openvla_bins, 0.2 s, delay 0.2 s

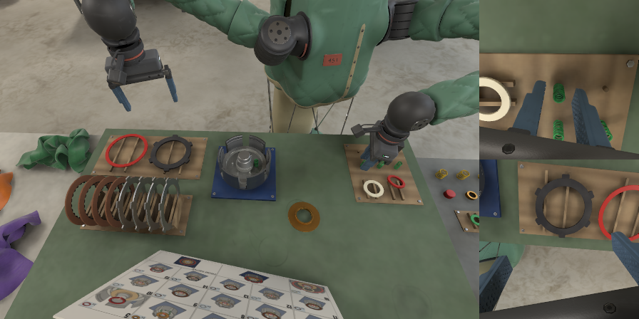R -228 -151 603, 5 57 82, -97 22 -9, 110. L 377 6 702, -3 55 84, 29 -80 53, 30. Camera 629, -5 -57 -82

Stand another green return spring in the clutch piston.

128 128 128 128 128 128 255 128 129 128 128 128 128 1
